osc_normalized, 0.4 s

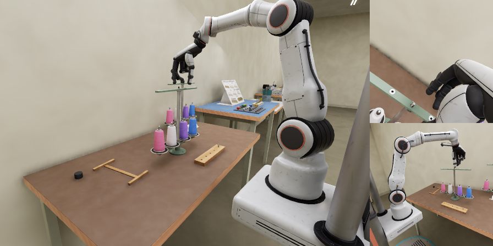R 675 -139 413, 0 2 -100, 99 16 0, 50, tips 21 25 179, 32 112 182, 7 80 166, -14 57 94, -30 56 84. Base. Camera -11 640 458, 62 -73 -27, -76 -65 3

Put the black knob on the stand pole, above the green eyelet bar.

[0.000, 0.000, 0.000, 0.000, 0.000, 0.000, -0.43, 0.005, -0.159, -0.027, -0.043, 0.148, -0.032, 0.013, -0.059, -0.245, 0.000, 0.000, 0.000, 0.000, 0.000, 0.000, 0.000, 0.000, 0.000]
